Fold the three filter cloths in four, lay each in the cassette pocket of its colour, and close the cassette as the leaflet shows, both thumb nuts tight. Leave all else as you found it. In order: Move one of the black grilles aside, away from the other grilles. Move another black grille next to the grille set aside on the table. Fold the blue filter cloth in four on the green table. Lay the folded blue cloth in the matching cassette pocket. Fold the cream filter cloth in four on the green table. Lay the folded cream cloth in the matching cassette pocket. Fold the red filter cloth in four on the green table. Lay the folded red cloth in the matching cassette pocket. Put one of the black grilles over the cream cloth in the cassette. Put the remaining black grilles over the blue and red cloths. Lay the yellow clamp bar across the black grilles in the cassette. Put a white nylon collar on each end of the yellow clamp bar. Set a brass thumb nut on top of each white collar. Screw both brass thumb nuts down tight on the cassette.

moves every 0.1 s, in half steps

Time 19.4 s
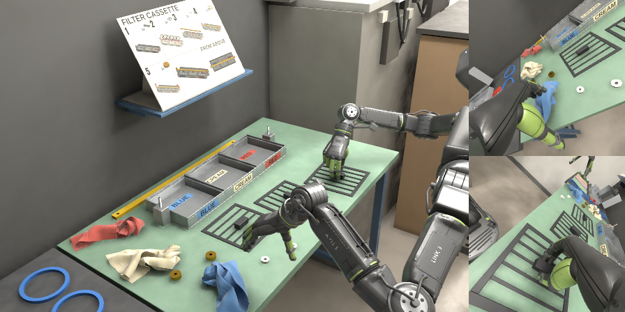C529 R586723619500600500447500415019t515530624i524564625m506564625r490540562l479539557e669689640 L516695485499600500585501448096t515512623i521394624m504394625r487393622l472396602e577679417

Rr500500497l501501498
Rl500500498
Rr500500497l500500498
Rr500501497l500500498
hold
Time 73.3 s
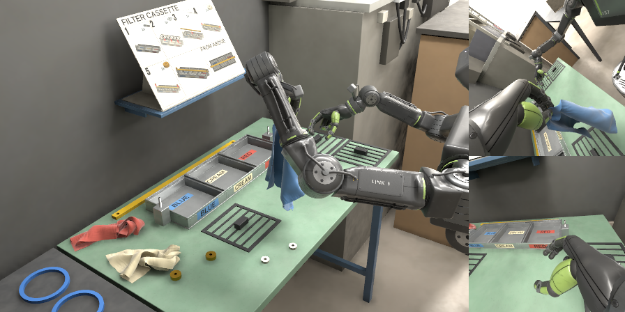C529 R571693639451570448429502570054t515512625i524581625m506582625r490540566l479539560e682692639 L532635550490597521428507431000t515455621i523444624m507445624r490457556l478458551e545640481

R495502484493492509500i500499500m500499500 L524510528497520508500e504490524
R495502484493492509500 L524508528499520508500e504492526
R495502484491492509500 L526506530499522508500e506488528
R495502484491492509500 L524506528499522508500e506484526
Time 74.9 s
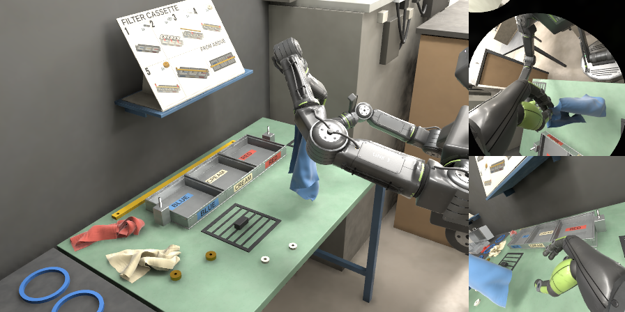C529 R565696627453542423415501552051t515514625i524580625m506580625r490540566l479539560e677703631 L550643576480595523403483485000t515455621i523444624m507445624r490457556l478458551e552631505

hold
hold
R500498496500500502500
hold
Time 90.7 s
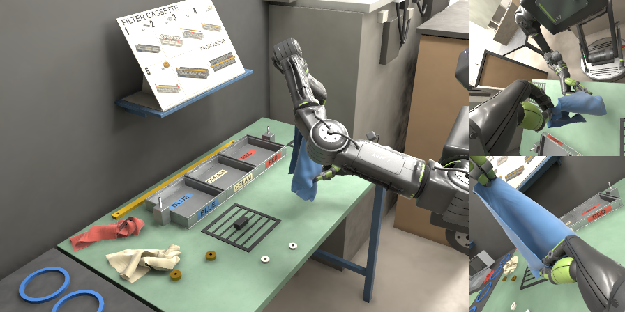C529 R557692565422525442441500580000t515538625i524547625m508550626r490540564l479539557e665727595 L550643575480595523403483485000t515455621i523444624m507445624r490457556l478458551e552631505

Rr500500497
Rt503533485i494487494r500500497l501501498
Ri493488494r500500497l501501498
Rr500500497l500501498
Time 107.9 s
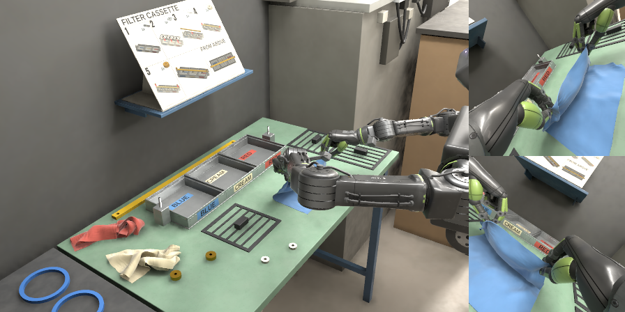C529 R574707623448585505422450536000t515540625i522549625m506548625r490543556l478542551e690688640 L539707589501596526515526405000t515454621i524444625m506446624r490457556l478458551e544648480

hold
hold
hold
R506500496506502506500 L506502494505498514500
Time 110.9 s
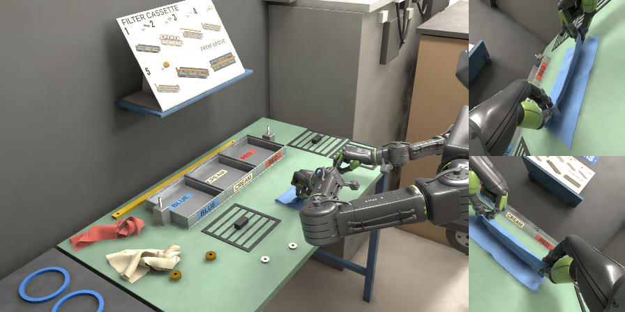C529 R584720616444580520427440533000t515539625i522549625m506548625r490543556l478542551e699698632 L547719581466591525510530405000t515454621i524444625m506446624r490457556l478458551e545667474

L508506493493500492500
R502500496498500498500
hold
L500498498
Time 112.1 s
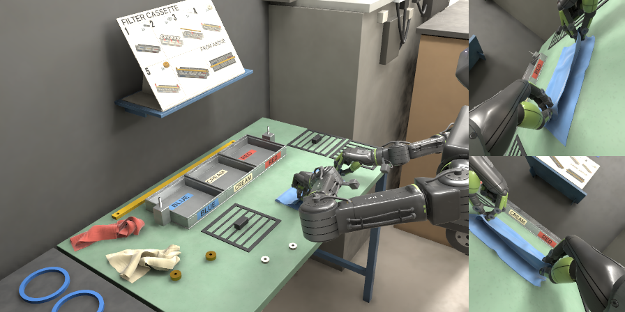C529 R585721616446582518425443534000t515540625i522549625m506548625r490543556l478542551e699698632 L548720580470593522511527404000t515454621i524444625m506446624r490457556l478458551e544666474

R506500496t502517493i500494497m500496497r500499504l501498502 L502498494t501496498i499504498m500503498r500502503l501502502
R506500496t500499498i501510501m500509500r500498508l500499504 L504498494t500509502i500497500m500496500r500501505l500501505
R506500496t500499499i499507500m501507500r500499505l500498505 L503500492t500514503i500494501m500492501r500502506l500502505
R506500496t500488499i499516500m500517500 L503500492t499519503i500490501m500489501l500501504
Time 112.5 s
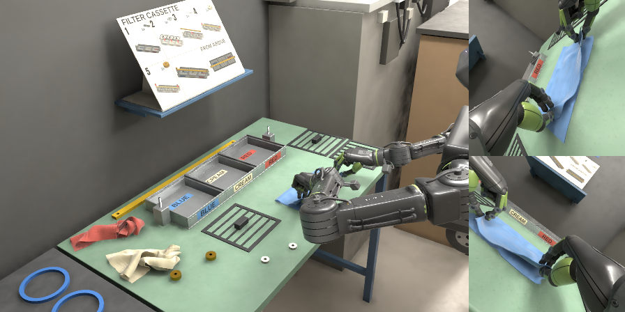C529 R586721615446582518425443534001t515539624i524555625m506555625r490541562l478540555e699698632 L549721579469593522511527404008t515464624i524440625m506440625r490459562l478460556e545666473

R506500494t500493500i500508499m500508500r500500502l500500502 L503500492t500512502i500493501m500493501r500500502l500500502
R508500493t500488500i500512500m500512500l500500502 L504498494t500508500i500493500m500493500r500500502l501500502
R508500493t500495500i500505500m500504501 L503498492t500504500r500500502
R513498491t500493500i500506500m500506500r500500502l500500502 L507496486i500496500m500496500r500500502l500500502
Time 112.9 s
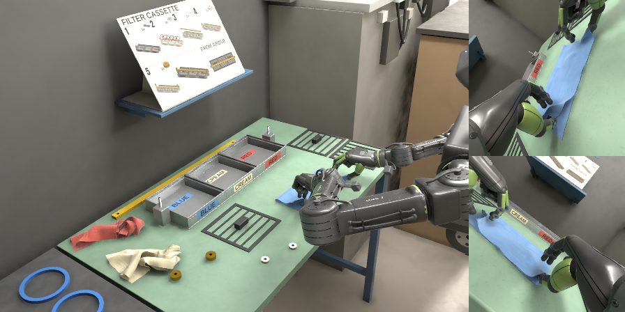C529 R587722614446582518425443534024t515528624i524566625m506567625r490541564l478540558e700698632 L549721578470593522511527404026t515474624i524433625m506432625r490459564l479461558e545666472

R519496487t500495500i500504500m500504500 L513496479t500503500i500497500m500497500r500500502l500500502
R523494484t500495500m500503500l501500501 L517494477
R523494486i500503500m500502500r500499501 L517494477t500502500i500498500m500498500
R523496486 L515496477
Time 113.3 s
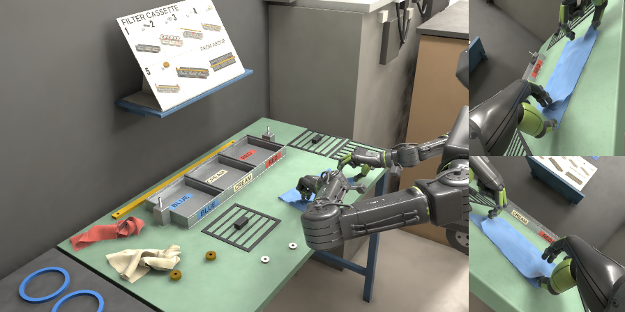C529 R592721611446582518425443534033t515523624i524571625m506571625r490540566l479540559e704697631 L552720573469592523511527404033t515477624i524429626m506429625r490459566l478461560e545667468

R519494489500498498500t500498500i500502500m500502500l500499501 L513494479500500498500t500503500i500498500m500498500
R508476503497494488500 L497476484497500488500
R495456520493488478500t500497500i500502500m500503500 L482458493493502478500t500503500i500497500m500498500
R490448529490484475500 L472450498490502477500i500498500m500498500e494428500
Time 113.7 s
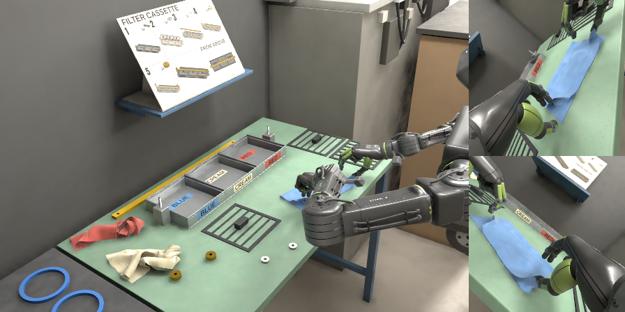C529 R593715613454588512418453531037t515521624i524573625m506573625r490540566l478539560e703690636 L551714570479596519512522403038t515480624i524427626m506427625r490459566l478461560e545661465

R490448531488484473500t500497500i500503500m500503500 L474448498490502475500t500503500i500497500m500497500
R492446531488486473500 L474448498492500474500t500502500
R492448527488486475500t500497500i500503500m500503500 L474450496492500474500t500503500i500498500m500497500
R492446527488484475500 L476448496492502474500
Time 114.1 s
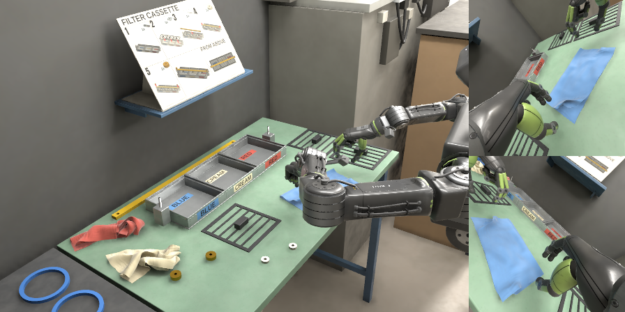C529 R592705620472596500407473524043t515518624i524576625m506576625r490540566l478539560e699675643 L546704570498599513515513402043t515482624i524424626m506424625r490459566l478461560e544648465

R492450525488484475500 L478450497492502476500i500499500m500499500
R497468512493490484500 L488468499495500484500
R500488500
hold
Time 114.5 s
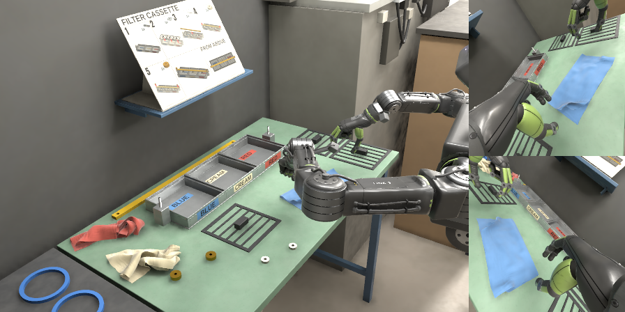C529 R591700622481598495403483519045t515517624i524577625m506577625r490540566l478539560e695671645 L544699570507599510515509402045t515483624i524423626m506423625r490459566l478461560e544645466

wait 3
L500498498
R500498498
hold
hold
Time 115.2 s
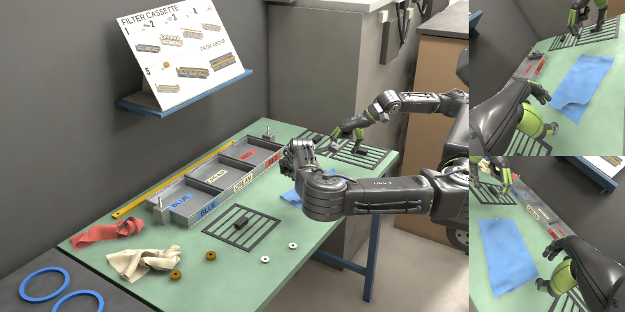C529 R591700622481598495404482520045t515517624i524577625m506577625r490540566l478539560e695672645 L544699570507599510515509402045t515483624i524423626m506423625r490459566l478461560e544645466

R487506485502486498500 L487494487500496502500
R472516472504472496500 L474490474500492502500
R468520468506468494500 L468488468500490502500
R468518468506468494500t500499500i500501500m500501500 L468488468498490502500
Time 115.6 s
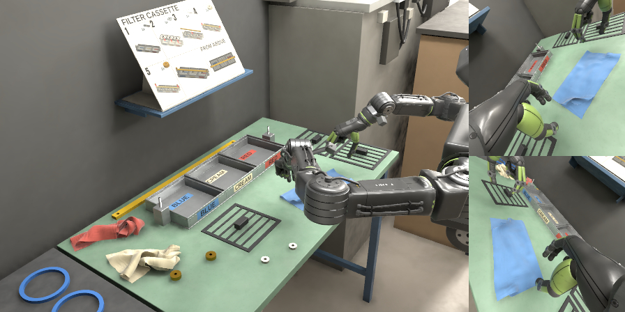C529 R586703618485599494401485503045t515517624i524577625m506577625r490540566l478539560e688675645 L539697566505599510520509402045t515483624i524423626m506423625r490459566l478461560e545644462

R468518468506466494500 L470488470498490504500
R470518468506466496500i500501500 L470488470498490504500
R470518468504468496500 L470488470500490504500
R470518468504468496500t500499500i500501500 L468486470500490504500
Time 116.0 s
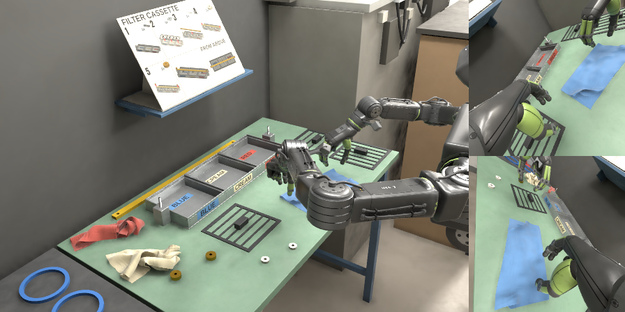C529 R579707611490599495403490478047t515516624i524578625m506578625r490540566l478539560e677679644 L532695560502600510527509404045t515483624i524423626m506423625r490459566l478461560e546644456

R470520468506468494500 L470488470498490504500e507488482
R470518468506468494500m500501500 L468488470498490504500
R470518468504468496500 L470488470498490502500
R468518470506468496500t500499500i500501500 L470488470498490502500
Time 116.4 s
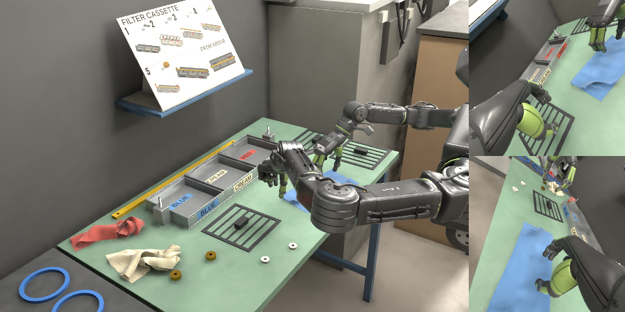C529 R572712605496600497411495454048t515516624i524578625m506579625r490540566l478539560e665682642 L525693553499600509534509406045t515483624i524423626m506423625r490459566l478461560e548642452

R470520470506468494500 L470488472498490504500
R472518470504470496500 L470488474500490504500
R483518481502482498500 L483492483500494502500
R496518494
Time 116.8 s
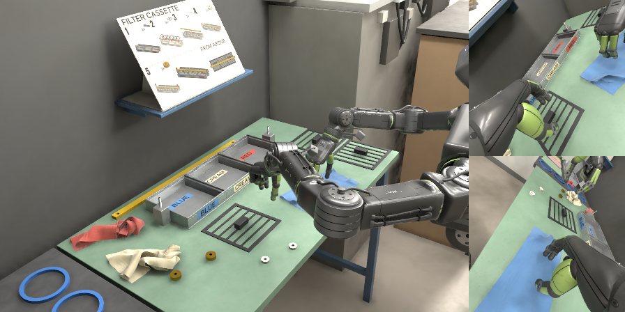C529 R566717599500600499422500437049t515515624i524579625m506579625r490540566l478539560e654683638 L518691548497600509540509409045t515483624i524423626m506423625r490459566l478461560e549642449

R504518500
R504518502500500500500
R502518502
R502520500
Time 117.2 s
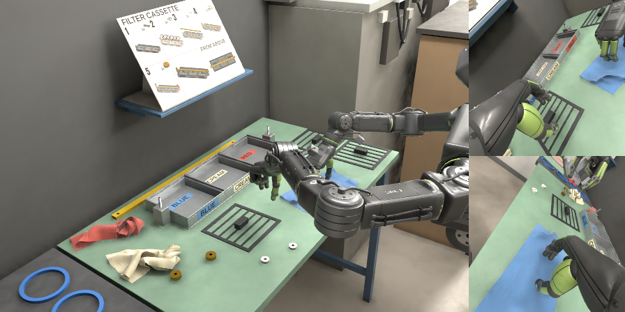C529 R567720599500600500422500437049t515515624i524579625m506579625r490540566l478539560e655685637 L519691548496600508540509409045t515483624i524423626m506423625r490459566l478461560e549642449

R502518498
R502516500
R502510500
hold
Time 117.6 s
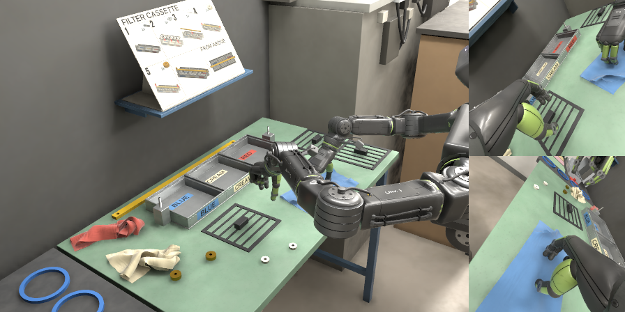C529 R567725599500600499422500437049t515515624i524579625m506579625r490540566l478539560e655687637 L518691548496600508540509409045t515483624i524423626m506423625r490459566l478461560e549642449

hold
hold
hold
R502498502
Rm500501501
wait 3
Rt500505500i500498500m500498499
Rt501513499i499494500m500493499r500501498l501501498
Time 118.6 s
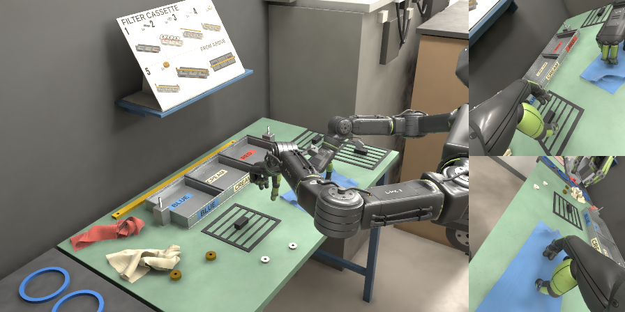C529 R567725599500600499422500437046t515517624i524578625m506578625r490540566l479539560e656686637 L518691548496600508540509409045t515483624i524423626m506423625r490459566l478461560e549642449

Rt500504500i500498500m500497499r500500499l500501500
Rt501510499i500494499m500494499r500501498l500501498
R504498500t501516497i499490499m500491498r500500497l500500497
Rt501514497i499491499
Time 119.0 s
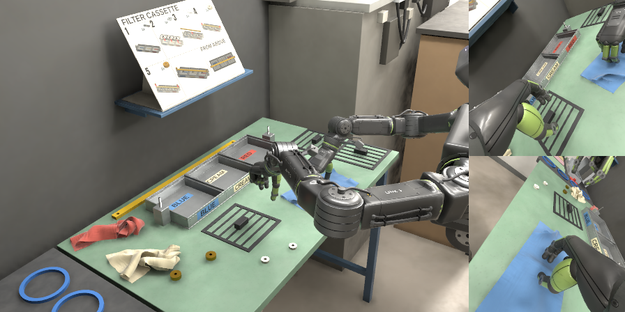C529 R567725599500600500422500437022t516532622i523569624m506569623r490541563l479540557e656686637 L518691548496600508540509409045t515483624i524423626m506423625r490459566l478461560e549642449

R502498500t501516496i499490499m499491498r500500497l501501498
Rt500506499i500495499m500495500r500500497l501501498
Rt499487504i501504502m500504503r500500502l500500502
Ri501506502l500500502
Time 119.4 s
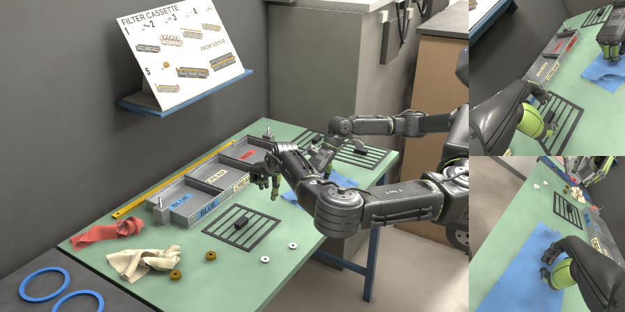C529 R567725599500600500422500437017t516534623i523566625m506566625r490540562l479540556e656687637 L518691548496600508540509409045t515483624i524423626m506423625r490459566l478461560e549642449

Rt499488503i501503501m500503502r500500505l500499504
Rm500499500r500500502
Rt500506499i500498499m500498499r500500502
Rt501516496i499493498m500494497r500500498l500500499
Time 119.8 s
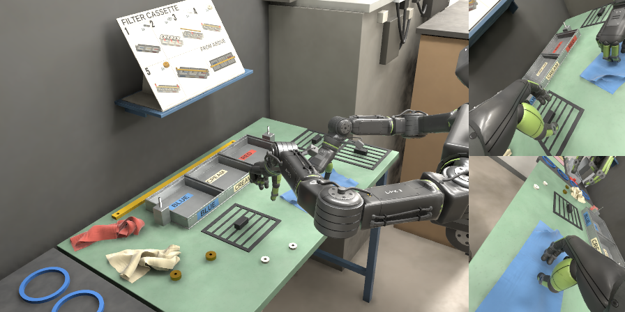C529 R567725599500600500422500437022t515529624i523566625m506566625r490540566l479539559e656686637 L518691548496600508540509409045t515483624i524423626m506423625r490459566l478461560e549642449

Rt502524492i499489497m500490496r500500497l500500497
Rt502524491i499489497m499489496l501500497
Ri499492498r500500497l501501497
Rt498484507i501504503m500504504r500500503l500500503
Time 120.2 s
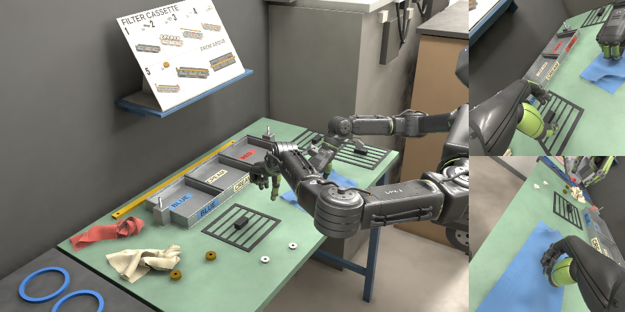C529 R567725599500600500422500437000t516550618i523558623m505556621r491540562l479540556e656687637 L518691548496600508540509409045t515483624i524423626m506423625r490459566l478461560e549642449

Rt499489505i500503502m501503503r499500503l500500503
Rt499484506i501503502m501505504r500500502l500500502
Rt500497502m500501501r500500501l500500501
Rt500504500i500499500m500499500r500501500l500499500
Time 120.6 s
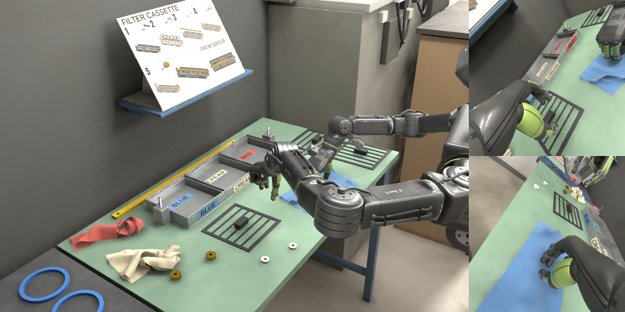C529 R567725599500600499422500437010t515536624i524561625m506561625r490540565l479539559e656686637 L518691548496600508540509409045t515483624i524423626m506423625r490459566l478461560e549642449

Rt500503500r500500501l500500501
Rt501512496i499493498m500493498r500500499l500500499
Rt502520491i498489496m499489495r500500497l501500497
Rt503521490i498489496m499489495l501500497
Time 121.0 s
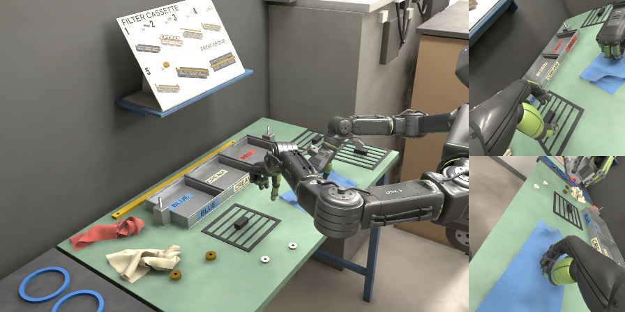C529 R567725599500600500422500437000t516547621i522555624m506554622r490540563l479539557e656686637 L518691548496600508540509409045t515483624i524423626m506423625r490459566l478461560e549642449

Rt502517492i499491497r500500497
Rr500500497l501501498
Rt499493504i501500501m501501503r500500504l500500503
Rt499494504i500499501
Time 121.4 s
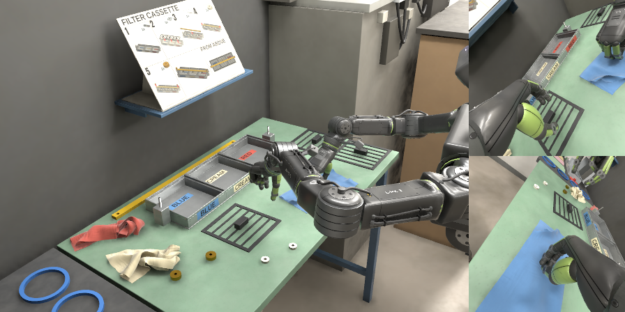C529 R567725599500600500422500437000t516546622i524556625m506554624r491540563l479539557e656687637 L518691548496600508540509409045t515483624i524423626m506423625r490459566l478461560e549642449

Rt499496503i500498501m501499502
Rt500501501i500497500m500496500
Rt500503500i500496500m500495500
Rt500504500i500495500m500495500
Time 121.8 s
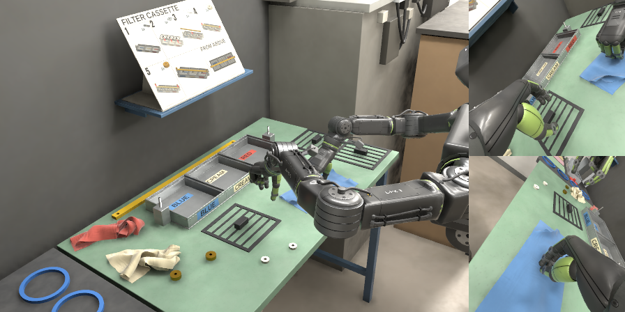C529 R567725599500600499422500437000t515543625i524553626m506551626r490540566l479539559e656686637 L518691548496600508540509409045t515483624i524423626m506423625r490459566l478461560e549642449

Ri500495500m500495500
Ri500495499m500497499
Rt501514495i498493497m499493496r500500499l500500499
Rt502527489i496487494m498486492r500500497l500500497
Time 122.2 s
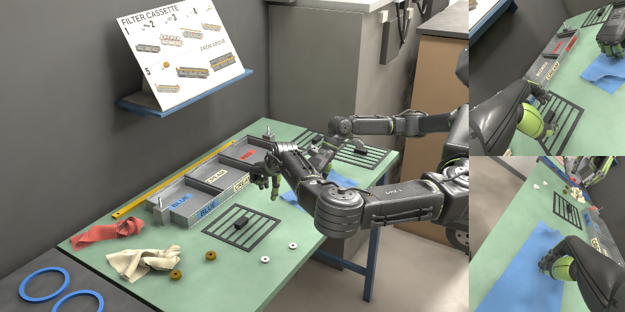C529 R567725599500600500422500437000t516544625i524550626m506549625r490540566l479539559e656686637 L518691548496600508540509409045t515483624i524423626m506423625r490459566l478461560e549642449

Rt503533485i494484493m498484491
Rr500500497
Ri493486494r500500497l501501498
Rt502524488m499492495l501501498
Rm499494497r500500497l501501498
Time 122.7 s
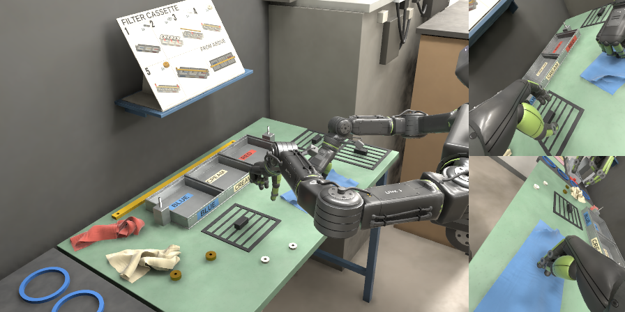C529 R567725599500600500422500437000t516553623i526547625m505540621r491540561l479540555e656687637 L518691548496600508540509409045t515483624i524423626m506423625r490459566l478461560e549642449

Rr500500497l500500498
Rl500500498
Rr499501497l500500498
Rl500501498
